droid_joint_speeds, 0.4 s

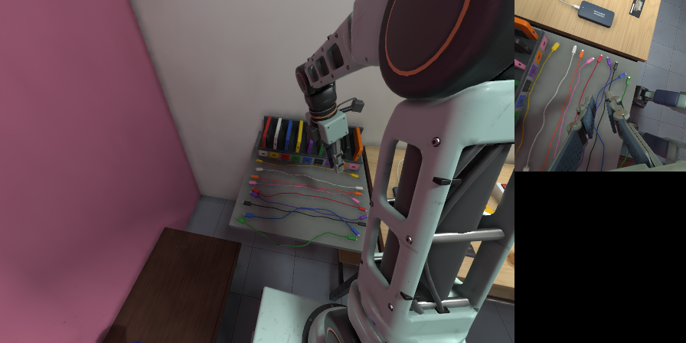R joints -24 19 -7 106 -23 64 84, 465 28 236, 0 -41 -91, -81 -53 24, 19. Torso joints 323. Base. Camera -5 154 696, 63 16 -76, 24 -97 0

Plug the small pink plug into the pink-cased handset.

[-0.03, 0.36, -0.19, -0.14, -0.09, -0.03, 0.61, 0.86, 0.000, 0.000, 0.000, 0.000]
